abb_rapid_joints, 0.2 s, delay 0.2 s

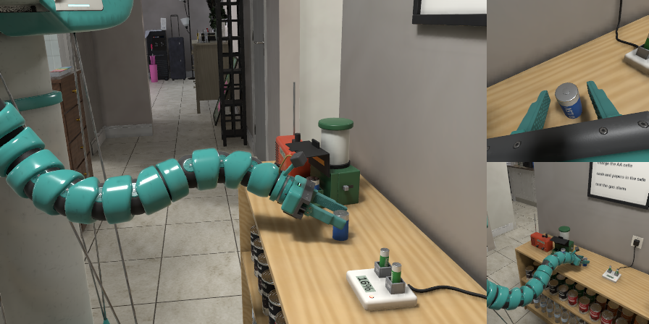R joints -77 9 26 18 3 -18 -134, 682 299 51, 83 38 -42, 42 -91 0, 59. Torso joints 555. Camera 1092 -517 464, -61 74 -30, 78 63 -3
MoveAbsJ [-77.0,9.2,25.8,18.3,3.2,-18.5,-133.9], vmax, fine, tool0;
g_MoveTo 58.9;
Set_torso [555.3];

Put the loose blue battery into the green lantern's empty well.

MoveAbsJ [-76.8,9.1,25.8,18.2,3.7,-18.2,-134.5], vmax, fine, tool0;
g_MoveTo 18.9;
